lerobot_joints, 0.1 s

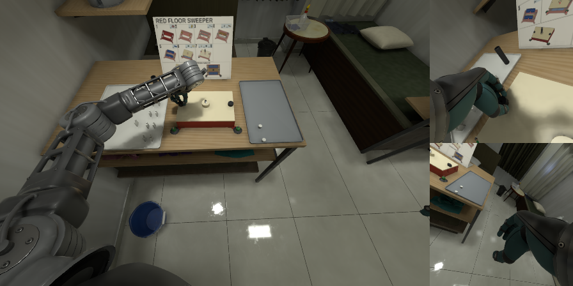R joints 64 97 -50 120 96 -64 8, 451 -408 1076, 0 0 -100, 95 30 0, 36, tips 15 21 124, 24 72 126, 6 72 125, -10 41 66. L joints 67 50 -66 85 41 -112 113, 587 430 920, 0 0 -100, 1 -100 0, 20, tips 15 -28 124, 24 -61 125, 6 -65 125, -10 -43 56. Torso joints 298. Base. Head 29 61. Camera 217 32 1444, 42 23 -88, 49 -87 0
{"right_j1.pos": 64.4, "right_j2.pos": 97.5, "right_j3.pos": -49.6, "right_j4.pos": 120.3, "right_j5.pos": 95.6, "right_j6.pos": -64.4, "right_j7.pos": 8.3, "right_grip.pos": 37, "right_thumb_x.pos": 15.1, "right_thumb_y.pos": 21.4, "right_thumb_z.pos": 124.1, "right_index_x.pos": 24.0, "right_index_y.pos": 72.4, "right_index_z.pos": 125.7, "right_middle_x.pos": 5.9, "right_middle_y.pos": 72.3, "right_middle_z.pos": 125.3, "right_ring_x.pos": -9.9, "right_ring_y.pos": 40.6, "right_ring_z.pos": 65.6, "left_j1.pos": 67.4, "left_j2.pos": 50.2, "left_j3.pos": -66.1, "left_j4.pos": 84.8, "left_j5.pos": 41.3, "left_j6.pos": -112.3, "left_j7.pos": 113.5, "left_grip.pos": 20, "left_thumb_x.pos": 14.8, "left_thumb_y.pos": -28.4, "left_thumb_z.pos": 124.5, "left_index_x.pos": 24.0, "left_index_y.pos": -61.4, "left_index_z.pos": 125.0, "left_middle_x.pos": 6.0, "left_middle_y.pos": -64.5, "left_middle_z.pos": 125.2, "left_ring_x.pos": -9.9, "left_ring_y.pos": -42.7, "left_ring_z.pos": 55.7, "t1.pos": 297.8, "forward.pos": 0.0, "left.pos": 0.0, "turn_left.pos": 0.0, "pan.pos": 29.2, "tilt.pos": 61.4}

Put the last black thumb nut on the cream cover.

{"right_j1.pos": 64.4, "right_j2.pos": 97.5, "right_j3.pos": -49.6, "right_j4.pos": 120.3, "right_j5.pos": 95.6, "right_j6.pos": -64.4, "right_j7.pos": 8.3, "right_grip.pos": 38, "right_thumb_x.pos": 14.7, "right_thumb_y.pos": 20.7, "right_thumb_z.pos": 124.3, "right_index_x.pos": 24.0, "right_index_y.pos": 72.3, "right_index_z.pos": 125.7, "right_middle_x.pos": 6.0, "right_middle_y.pos": 72.8, "right_middle_z.pos": 125.4, "right_ring_x.pos": -9.9, "right_ring_y.pos": 40.5, "right_ring_z.pos": 65.1, "left_j1.pos": 67.3, "left_j2.pos": 50.2, "left_j3.pos": -66.1, "left_j4.pos": 84.8, "left_j5.pos": 41.2, "left_j6.pos": -112.3, "left_j7.pos": 113.5, "left_grip.pos": 5, "left_thumb_x.pos": 15.2, "left_thumb_y.pos": -41.1, "left_thumb_z.pos": 121.3, "left_index_x.pos": 22.8, "left_index_y.pos": -58.3, "left_index_z.pos": 124.4, "left_middle_x.pos": 5.7, "left_middle_y.pos": -56.0, "left_middle_z.pos": 121.7, "left_ring_x.pos": -9.8, "left_ring_y.pos": -42.5, "left_ring_z.pos": 55.8, "t1.pos": 297.7, "forward.pos": 0.0, "left.pos": 0.0, "turn_left.pos": 0.0, "pan.pos": 29.2, "tilt.pos": 61.4}
